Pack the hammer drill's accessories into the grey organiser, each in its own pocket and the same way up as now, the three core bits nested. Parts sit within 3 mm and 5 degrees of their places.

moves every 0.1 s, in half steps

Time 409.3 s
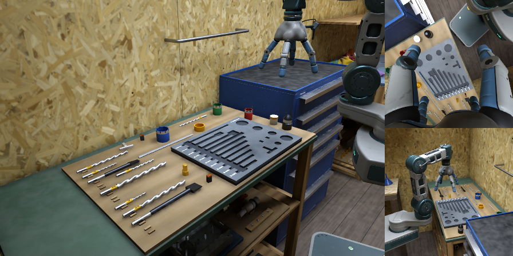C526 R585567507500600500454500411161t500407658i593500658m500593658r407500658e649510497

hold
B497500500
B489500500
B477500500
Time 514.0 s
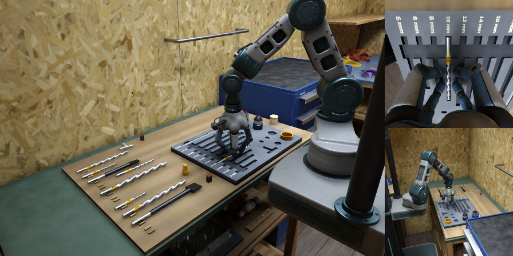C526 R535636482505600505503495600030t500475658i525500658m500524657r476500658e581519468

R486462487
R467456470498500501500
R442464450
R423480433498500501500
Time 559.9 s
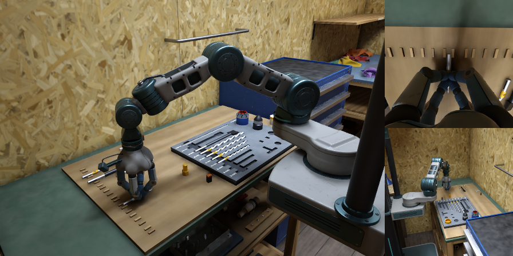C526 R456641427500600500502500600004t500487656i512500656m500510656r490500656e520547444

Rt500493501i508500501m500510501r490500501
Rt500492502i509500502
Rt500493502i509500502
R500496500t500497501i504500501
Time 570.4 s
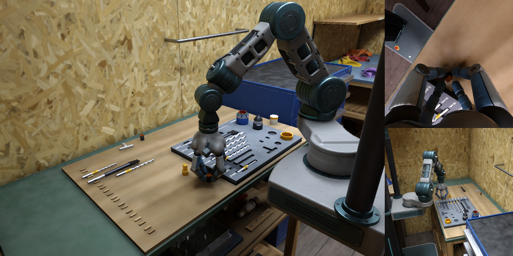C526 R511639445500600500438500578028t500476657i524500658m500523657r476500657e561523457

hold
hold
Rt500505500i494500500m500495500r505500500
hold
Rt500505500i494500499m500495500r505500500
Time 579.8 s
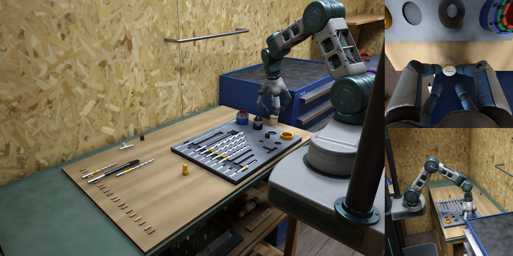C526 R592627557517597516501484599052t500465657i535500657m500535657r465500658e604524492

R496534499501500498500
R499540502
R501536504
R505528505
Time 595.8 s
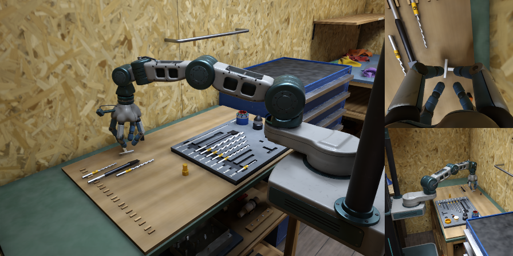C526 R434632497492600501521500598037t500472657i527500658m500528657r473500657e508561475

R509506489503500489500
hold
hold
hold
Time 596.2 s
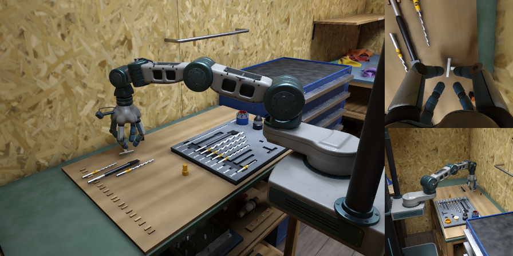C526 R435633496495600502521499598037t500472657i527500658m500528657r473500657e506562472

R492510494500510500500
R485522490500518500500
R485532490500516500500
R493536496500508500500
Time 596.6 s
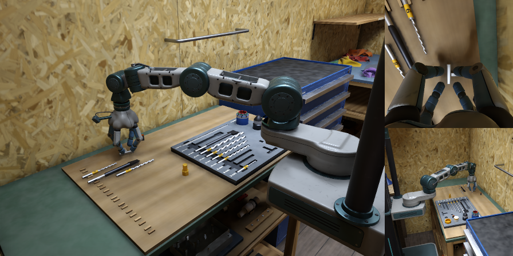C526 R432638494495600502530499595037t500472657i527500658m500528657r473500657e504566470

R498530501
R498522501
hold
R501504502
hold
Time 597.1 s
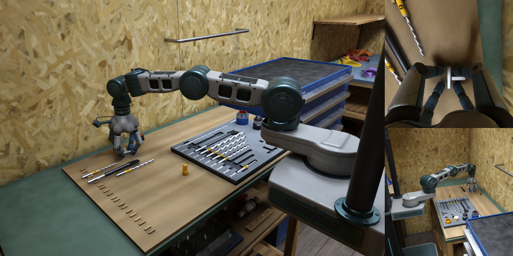C526 R432641494495600502530499595037t500472657i527500658m500528657r473500657e503568470

hold
Rt500505500i495500500m500496500r504500500
hold
Rt500505500i495500500m500496500
Rt500505500i494500500m500496500r504500501
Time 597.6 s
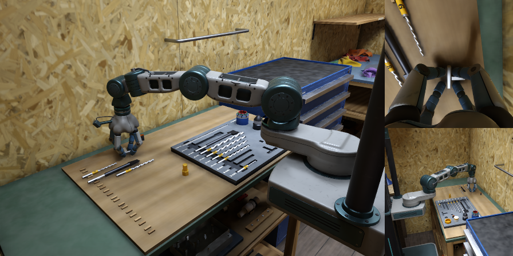C526 R432641494496600502530499595028t500477657i523500658m500524657r476500657e503568470

Rt500505500i495500500m500496500
Rt500505500i494500500m500496500r504500501
Rt500505500i494500500m500496500r505500500
Rt500500499i499500499m500501500r505500500
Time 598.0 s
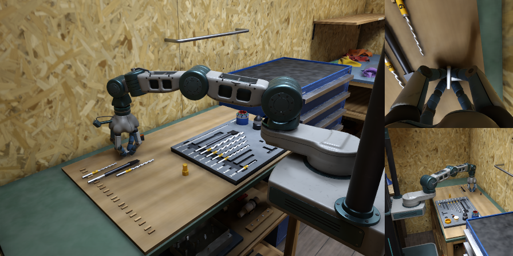C526 R432641494496600502530499595021t500482658i519500659m500521658r480500658e503568470

Rt500499500m500501500r503500500
Rt500509496i485500493m500487494r511500495
Rt500517492i473500485m500475487r521500488
Rt500522487i465500478m500467480r530500480
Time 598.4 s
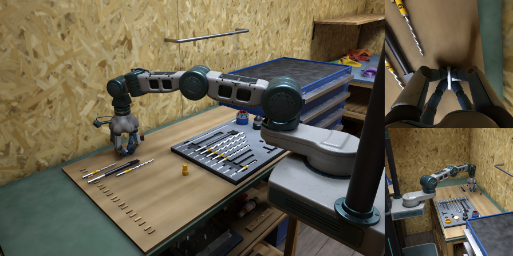C526 R432642494495600502530499595017t500484657i517500658m500520657r485500656e503568470

Rm500468480r527500481
Rr526500482
Rt500519489r525500483
hold
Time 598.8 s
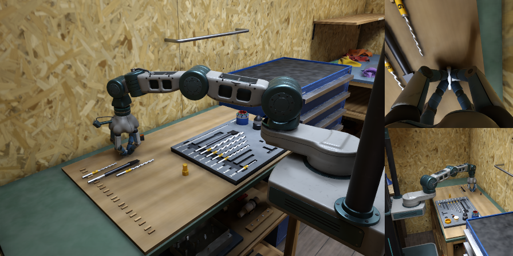C526 R432642494495600503530499595015t500485656i517500657m500519657r486500655e503568470

R500492500e501504502
R500478500
R513460501
R534446496499498498500
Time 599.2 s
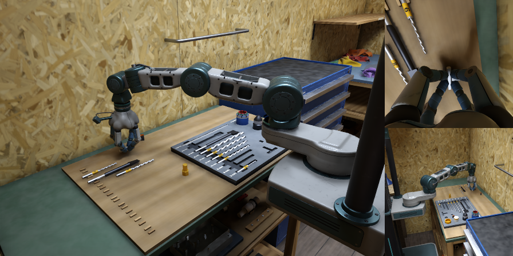C526 R433636494495600503530499595015t500486656i517500657m500519657r487500655e504566471

R568448497499498496500t500518490r524501484
R598462495496496495500
R619478493496494495500e599422526
R627490493496494493500e604436520
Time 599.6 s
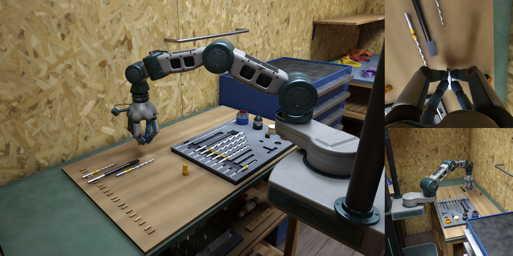C526 R454629493498600502527499596015t500485656i517500657m500519657r487500655e521549475

R629496492497494490500
R631498492497492488500
R631500492495490489500
R629500492495492489500i466501478m501469480r523501485
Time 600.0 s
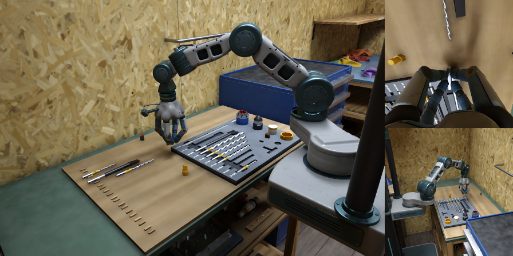C526 R482629491504600500521499598015t500485656i517500657m500519657r487500655e541537477

R629500494495492489500
R629500492495490489500i466501477m501469480r523501485
R629500492494490487500i466501477m501469480r523501485
R627500493494490487500i466501477m501469480r523501485
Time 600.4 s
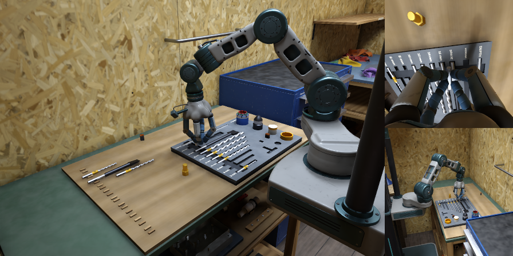C526 R509629490512599498515501599015t500485656i517500658m500519657r486500655e559528476

R627500493495492489500i466501477m501468480r523501485e579472494
R629500494495492489500i466501477m502468480r523501486e581472492
R631500494495492489500i466501477m502468480r523501486e580472490
R627500493495492489500i466501477m502468480r523502486e579476486
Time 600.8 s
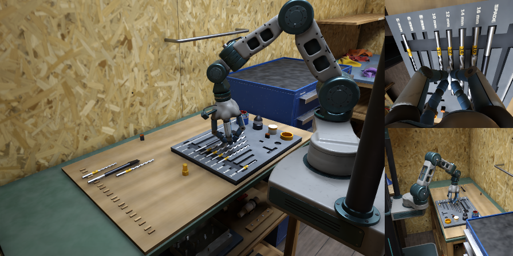C526 R536629488518598496509503600015t500485656i517500658m500519657r486500655e576522474

R627500493495492491500i466502477m502468480r523502486e579478484
R627498493495492491500i466502477m502468480r523502486
R619500493496494493500i466502476m502468479r523502485
R604504493496496493500i466502476m502468479r523502485
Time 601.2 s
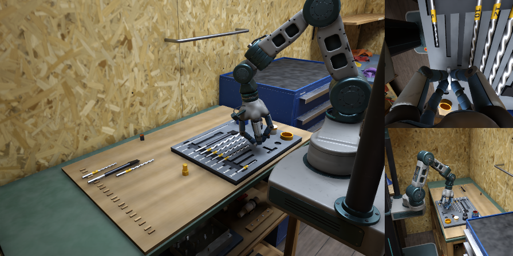C526 R562629487523597494504505600015t500485656i517500657m500519657r486500655e593517470

R582510495i466502476m502468479r522502485
R551518498499498496500i466502476m502468479r522502486
R527518499i466502476m502468479r522502486
R510510499i466502476m502468479r522502486
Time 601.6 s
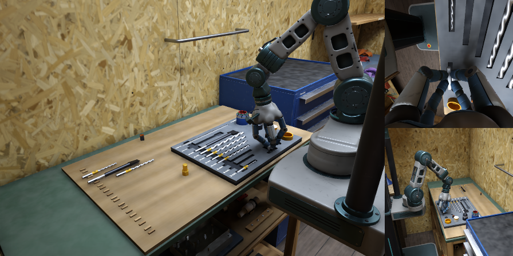C526 R572633486525597493503506600015t500485656i517500657m500519657r486500655e598516469

Rt501518490i466502476m502468479r522502486
Rt501518490i466502476m502468479r522502486
Ri465502476m502468479r522502486
Ri465502476m502468479r522502486
R498504501i465502476m502468479r522502487
R499510502t501517490i465502476m502468479r521502487
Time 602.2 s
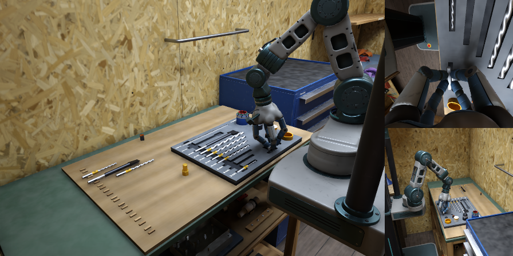C526 R572633486525596493503506600015t500485656i517500657m500519657r486500655e598516469

R499512502t501517490i465502476m503468479r521502487
R500510500t501517490i465502475m503468478r521502486
R496506499i465502476m503468479r521502487
R494504502t501517490i465502476m503468479r521502487
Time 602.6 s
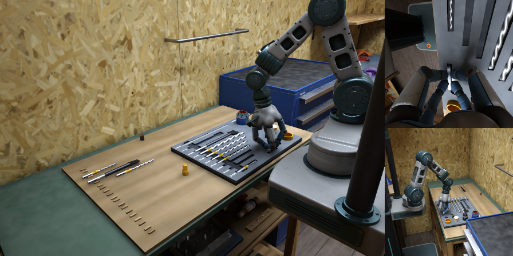C526 R572635486525597493503506600015t500485656i517500657m500519657r486500656e596516470

R497504503496500507500t501518490i465502476m503468479r521502487
R501504504492502517500t501517490i465502475m503468479r521502487
R504504505491502519500t501517490i465502475m503468479r521502487
R502504506492502517500t501517490i465502475m503468479r521503487
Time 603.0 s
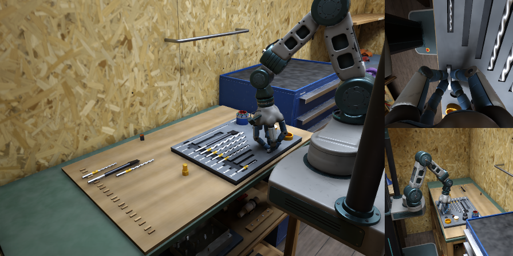C526 R572636486517598489503511599015t500485656i517500657m500519657r486500656e600516470

Rt501517490i465502475m503468479r521503487
R499502504499500504500t501517490i465502475m503468479r521503487
Rt501517490i465502475m503468479r521503487
Rt501517490i465502475m503468479r521503487
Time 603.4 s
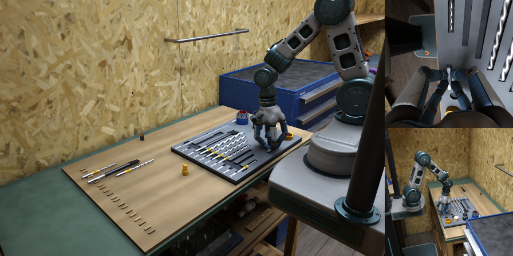C526 R572636486513598487503513599015t500485656i517500657m500519657r486500656e602516470

Rt501517490i465502475m503468479r521503487
Rt500509496i481501490m502483491r511501495
Rt500501500i501500500m500501500r501500500
Rt500498500i502500500m500502500r498500500
Rt500496500i504500500m500504500r496500500
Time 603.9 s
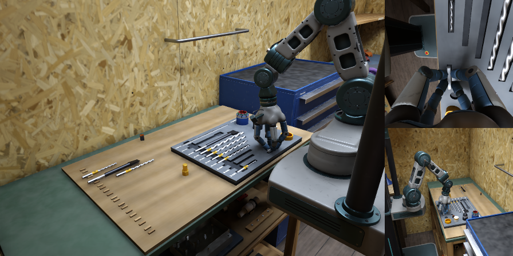C526 R572636486513598487503513599019t500484657i519500658m500521657r485500657e602516470

Rt500492500i508500500m500507500r491500500
Rt500490500i509500500m500508500r490500500
Rt500491500i509500500m500509500r490500500
Rt500496501i508500501m500507501r495500501
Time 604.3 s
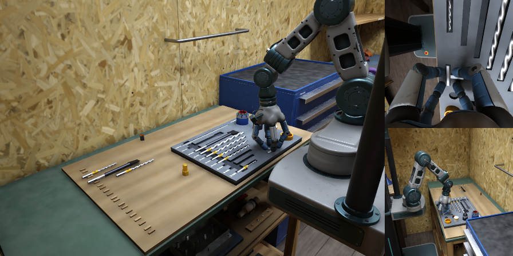C526 R572636487513598487503512599033t500475657i524500657m500526657r476500657e602516471

Rt500500501m500506501r499500501
Ri505500501
R499494498
R498478499m500503502
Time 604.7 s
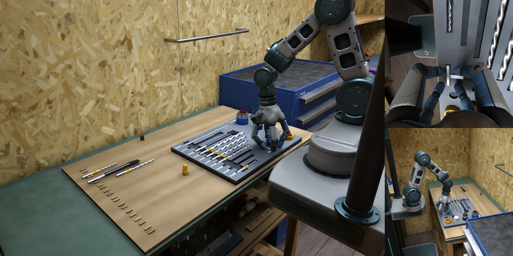C526 R572635487513598487503512599040t500473658i530500657m500532657r473500658e602516470

R484464494i499500501m500498501
R461458486501500502500i497500500m500494500
R433464475i496500500
R407476466503500503500
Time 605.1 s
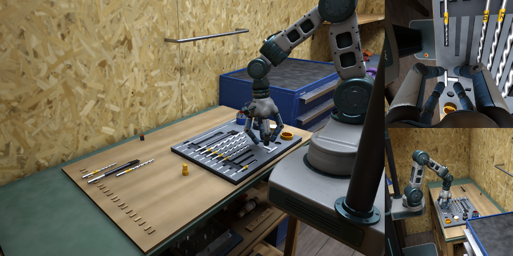C526 R564627484512599488503512599036t500473658i528500658m500528658r473500658e603514468

R393490460505500505500
R387498459505500505500
R387500459506500507500e433516498
R386500458507500509500e433522492
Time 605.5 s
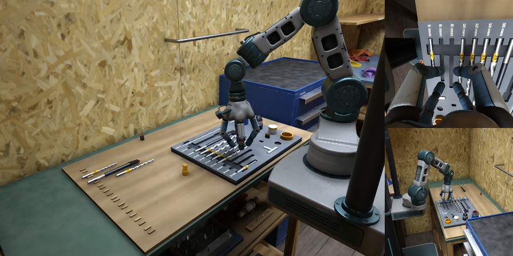C526 R540626476509599492503508600035t500473658i527500658m500527657r473500658e589516468

R388500457507500509500
R386500458507500509500
R387500459506500507500
R389500459506500507500
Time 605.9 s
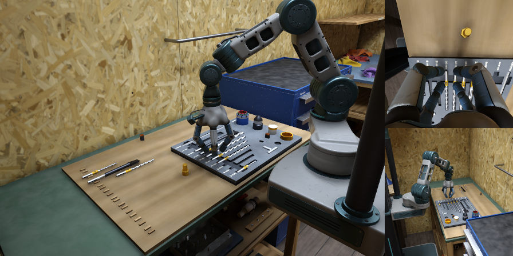C526 R516626467504600497503503600035t500473658i527500658m500527657r473500658e573521466

R398500462504500507500
R410500467504500505500
R431502476504500505500
R451506483
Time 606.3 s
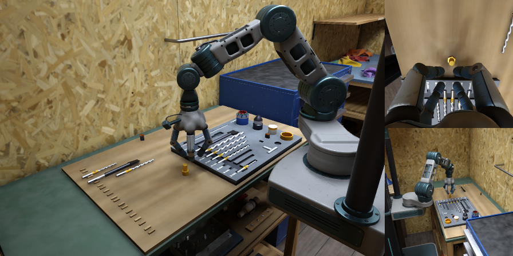C526 R496627460501600500502500600035t500473658i527500658m500527657r473500658e559525463

R472506489
R486504496
hold
hold
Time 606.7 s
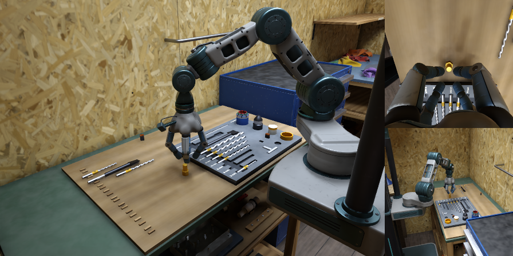C526 R493627459500600500503500600035t500473658i527500658m500527657r473500658e555527463

hold
R495512495
R489524491
R490532493
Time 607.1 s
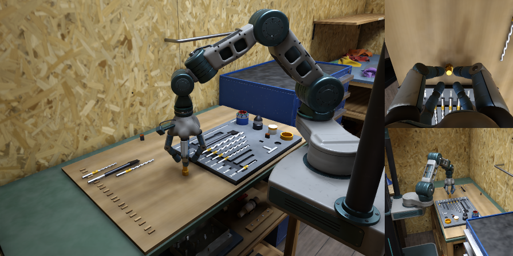C526 R492631457500600500502500600035t500473658i527500658m500527657r473500658e554528462

R495532497
R500528500
R500520500
R500510500
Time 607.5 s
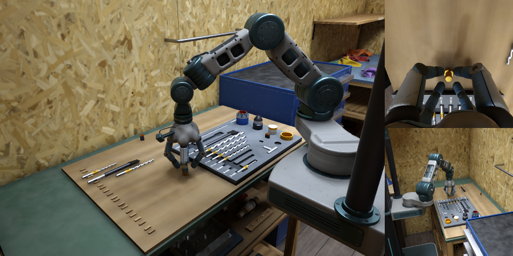C526 R491636457500600500503500600035t500473658i527500658m500527657r473500658e551530462

R500504500
hold
R500500500
hold
Rt500506500i495500500m500495500r505500500
hold
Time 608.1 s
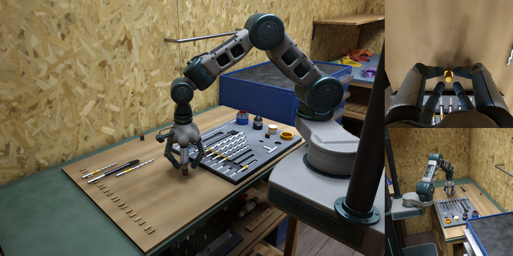C526 R491636457500600500503500600034t500473658i527500658m500527657r474500658e551530462

Rt500506500i495500500m500495500r505500500
Rt500506500i495500500m500495500r505500500
Rt500506500i495500500m500495500r505500500
Rt500506500i495500500m500495500r505500500
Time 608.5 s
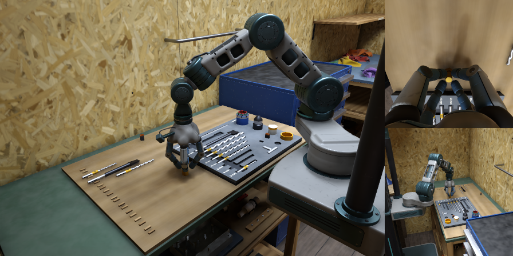C526 R491636457500600500502500600018t500482658i520500658m500520658r480500658e551530462

Rt500506500i495500500m500495500r505500500
Rt500502500i495500500m500495500r505500500
Rt500500499i500500499m500499500r505500500
Ri500500499m500500499r506500500
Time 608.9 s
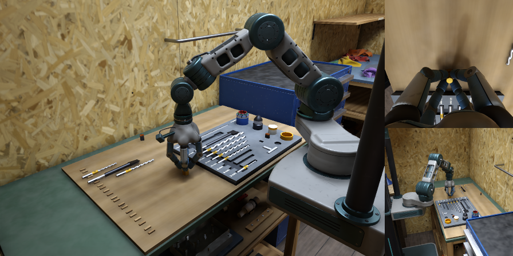C526 R491636457500600500503500600014t500485658i518500658m500517658r485500658e551530462

Rt500508496i490500495m500491495r507500496
Rt500513495i482500492m500483492r513500492
Rt500512495i481500491m500483492r513500491
hold
